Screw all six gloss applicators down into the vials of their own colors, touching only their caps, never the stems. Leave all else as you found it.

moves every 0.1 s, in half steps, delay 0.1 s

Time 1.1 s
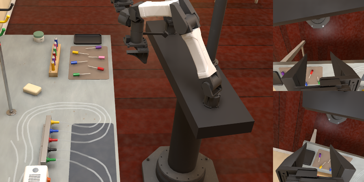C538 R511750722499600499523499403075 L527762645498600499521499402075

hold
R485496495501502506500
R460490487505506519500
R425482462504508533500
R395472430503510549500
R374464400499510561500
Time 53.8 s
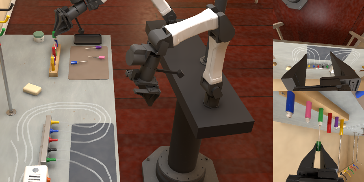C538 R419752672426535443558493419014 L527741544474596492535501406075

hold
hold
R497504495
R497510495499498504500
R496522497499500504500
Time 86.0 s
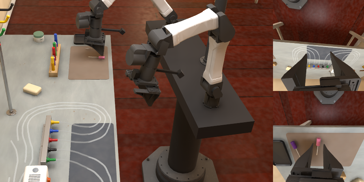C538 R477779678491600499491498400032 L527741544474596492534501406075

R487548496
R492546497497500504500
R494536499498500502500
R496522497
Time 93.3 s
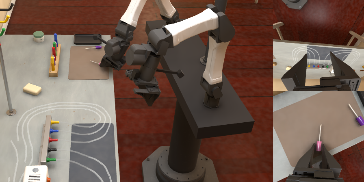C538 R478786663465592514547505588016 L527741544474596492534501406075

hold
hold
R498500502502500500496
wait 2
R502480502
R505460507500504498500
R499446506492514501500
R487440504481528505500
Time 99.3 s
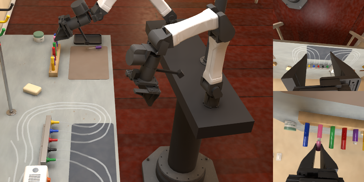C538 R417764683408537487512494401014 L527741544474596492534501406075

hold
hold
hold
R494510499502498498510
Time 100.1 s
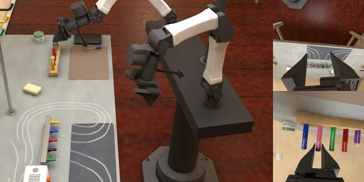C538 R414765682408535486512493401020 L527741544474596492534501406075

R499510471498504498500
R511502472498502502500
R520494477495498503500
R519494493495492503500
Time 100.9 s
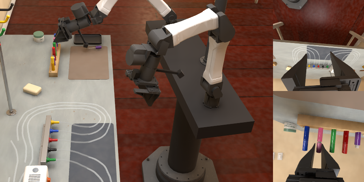C538 R415766684407535486512493401021 L527741544474596492534501406075

R480510533505498495500
R466510530507506495500
R452510528
R455506522508516499500
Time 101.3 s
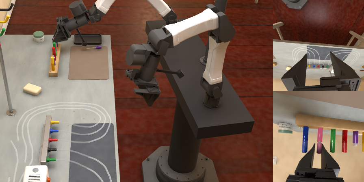C538 R413767684409537479519490402021 L527741544474596492534501406075

R465504512506520499500
R480502486506522501500
R493500460
R503492450501512504500
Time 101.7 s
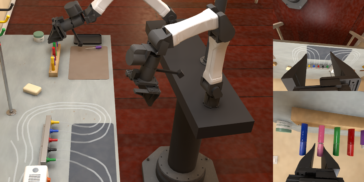C538 R408766682408536483514492401020 L527741544474596492534501406075

R511486463499508506500
R525486472495500505500
R537486474
R543490475491488503500
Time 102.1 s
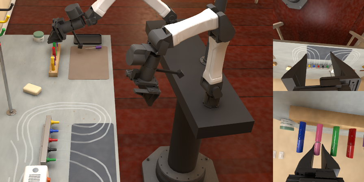C538 R410766680407535492507495400021 L527741544474596492534501406075

R540490479491484503500
R526490505493482503500
R512492535494482501500
R502502547496486497500
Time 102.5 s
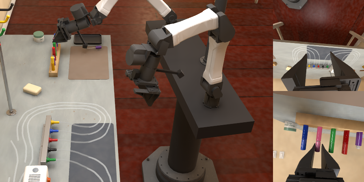C538 R415766682407535489509494401020 L527741544474596492534501406075

R492510545501492496500
R480514533505498495500
R466514529
R454512528
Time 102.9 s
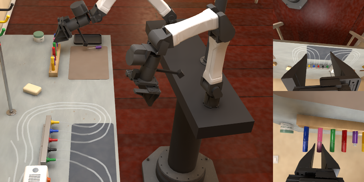C538 R415767684409536480518490402021 L527741544474596492534501406075

R455508526509512497500
R468506507508516499500
R485506483506520499500
R499504461
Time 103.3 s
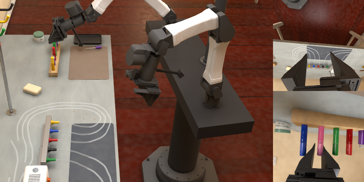C538 R409767683409536480517490402021 L527741544474596492534501406075

R509502449502514500500
R517494464499508504500
R528484468495502505500
R540482471491494506500
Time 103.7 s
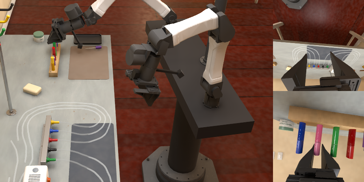C538 R409766680407535491508496400021 L527741544474596492534501406075

R546486472
R539490476491484503500
R527492485494480501500
R516492493494476499500
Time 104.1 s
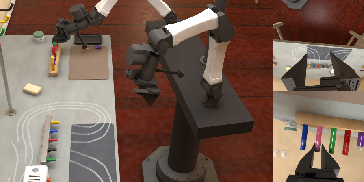C538 R415766681406534492506496400021 L527741544474596492534501406075

R509494497496472499500
R505494495498464500500
R505494493500456500500
R508500489500448500500
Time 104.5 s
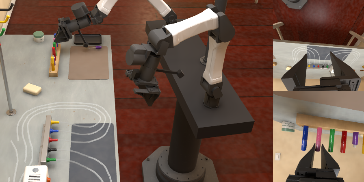C538 R416766682408535483516494402020 L527741544474596492534501406075

R512506490502444498500
R511510494503452496500
R509510497503464496500
hold
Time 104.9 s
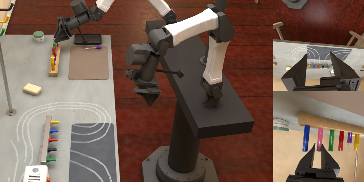C538 R416766683414535464536494407020 L527741544474596492534501406075

R507510497
hold
R505508497502494498500
hold
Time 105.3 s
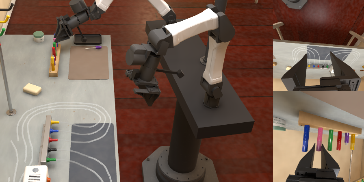C538 R416766683416536459542494409020 L527741544474596492534501406075

R502508498500496498491
R502508500500498498500
R499506504500504498495
R496498511498516500500
R491490517497532504500
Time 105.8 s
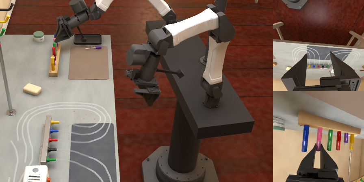C538 R417766683417536458543494410014 L527741544474596492534501406075

R490488525495552503500
R490492531496572501500
R496502536496586497500
R501512539497594493500
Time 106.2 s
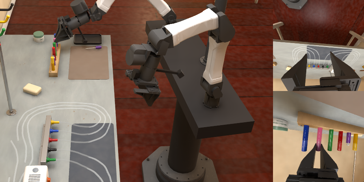C538 R417766682412535468532494405015 L527741544474596492534501406075

R507516538499596492500
R510518536499594492500
R510518532501590494500
R512516526501582496500
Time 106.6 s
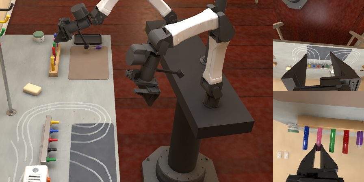C538 R416766683407536501496493400015 L527741544474596492534501406075

R509512520500564498500
R508510512500546498500
R506510509
hold
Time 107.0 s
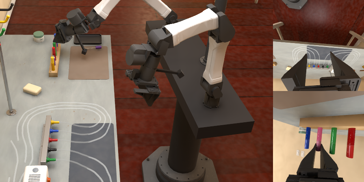C538 R416767683411536528467492406015 L527741544474596492534501406075

hold
R505508505500506498518
R508506503500502498500
R518496499
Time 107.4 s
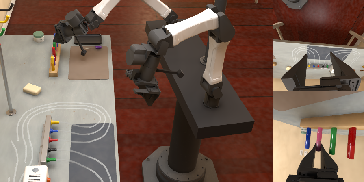C538 R416767683413536533461492408025 L527741544474596492534501406075

R535486496503498496500
R553480489504492491500
R568482486506486479500
R575502503514476458500
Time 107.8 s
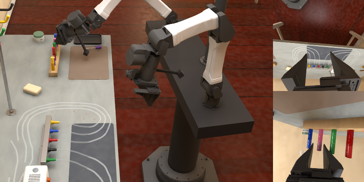C538 R420766683413538533462494408032 L527741544474596492534501406075

R583524523520464433500
R600544544524454413500
R623560563522446398500
R647564567515444391500
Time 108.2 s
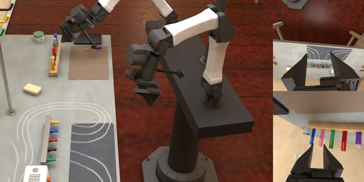C538 R428764684418552526472505404032 L527741544474596492534501406075

R665562564506444387500
R679554556494446387500
R686548550485452390500
R682544539479460401500
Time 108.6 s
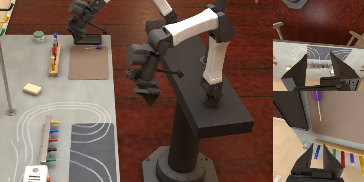C538 R444771695445582515498517401032 L527741544474596492534501406075

R664540525477468415500
R629532515479478435500
R590524510484486454500
R556514504
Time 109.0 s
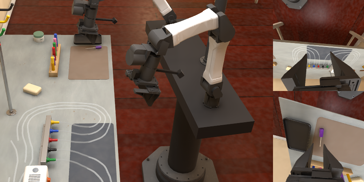C538 R465778701481598501517505402032 L527741544474596492534501406075

hold
hold
hold
R496512497498498502500
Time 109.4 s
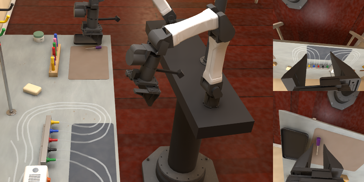C538 R471779702492600497520498402032 L527741544474596492534501406075

R488520498497498506500
R486536498
R485546495
R489544496
